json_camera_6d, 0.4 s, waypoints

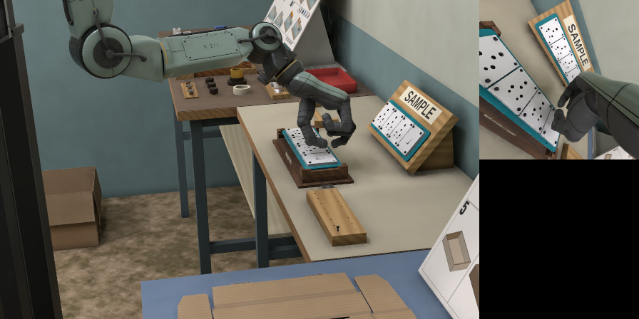R 189 -23 1630, 10 99 -9, 99 -9 12, 0, tips 22 43 129, 24 69 131, 8 53 89, -13 49 79. Base. Camera 619, -4 -93 -36
{"arm": {"position": [0.189, -0.023, 1.630], "rotation": [-0.107, 0.096, 0.990, 0.989, -0.092, 0.116], "gripper": 0.000, "thumb": [0.022, 0.043, 0.129], "index": [0.024, 0.069, 0.131], "middle": [0.008, 0.053, 0.089], "ring": [-0.013, 0.049, 0.079]}, "base": [0.000, 0.000, 0.000]}

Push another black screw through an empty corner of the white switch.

{"arm": {"position": [0.175, -0.015, 1.630], "rotation": [-0.108, 0.097, 0.989, 0.989, -0.091, 0.116], "gripper": 0.000, "thumb": [0.022, 0.043, 0.129], "index": [0.024, 0.069, 0.131], "middle": [0.008, 0.053, 0.090], "ring": [-0.013, 0.049, 0.079]}, "base": [0.000, 0.000, 0.000]}
